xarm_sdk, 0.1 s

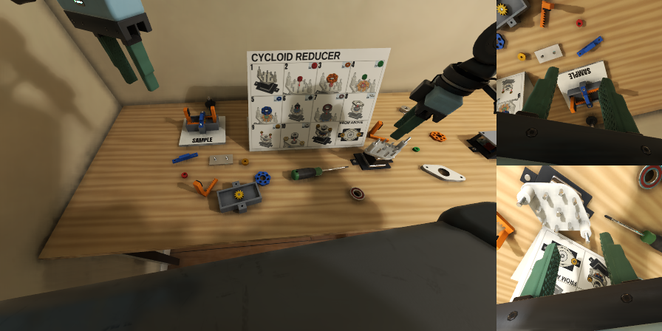R 459 -464 157, 6 12 -99, -68 73 5, 46. L 529 137 306, -1 1 -100, 59 81 0, 46. Base. Camera 196 -12 466, 56 -9 -82, -16 -99 0
right.set_servo_cartesian([459.1, -464.1, 157.2, 177.2, 7.1, -137.5])
right.set_gripper_position(354)
left.set_servo_cartesian([529.4, 137.1, 306.0, -180.0, -0.6, 143.7])
left.set_gripper_position(354)
base.move(0.0, 0.0, 0.0)

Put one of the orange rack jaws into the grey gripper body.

right.set_servo_cartesian([497.9, -498.8, 157.2, 178.5, 8.0, -131.4])
left.set_servo_cartesian([529.9, 137.3, 305.7, -179.9, -0.7, 143.8])
base.move(0.1, -0.1, 0.0)
